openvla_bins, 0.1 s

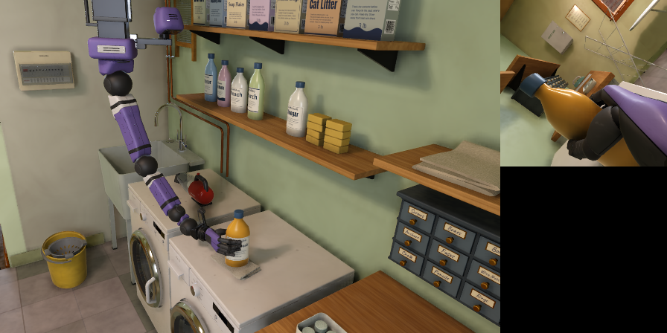R -48 287 1477, 100 1 8, 7 36 -93, 58, tips 16 12 123, 21 85 123, 4 85 123, -13 85 120, -28 102 98. Base. Camera 937, 5 -93 -37

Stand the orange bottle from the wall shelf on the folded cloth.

128 128 128 128 128 128 118 128 128 128 128 128 128 128 128 128 128 128 128 128 128 128 128 128 128
